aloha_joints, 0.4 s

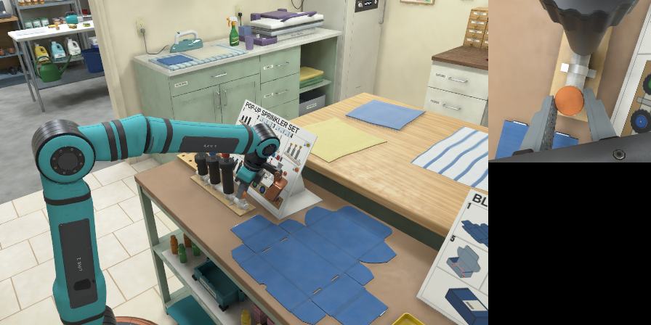R joints 29 2 106 18 84 54, 586 -213 72, -2 37 -93, 100 4 0, 31. Base. Camera -327 -784 793, 74 45 -49, 50 -87 -4
[0.509, 0.040, 1.852, 0.320, 1.458, 0.949, 0.28, 0.000, 0.000, 0.000]

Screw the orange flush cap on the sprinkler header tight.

[0.531, -0.044, 1.944, 0.398, 1.244, 1.499, 0.16, 0.000, 0.000, 0.000]
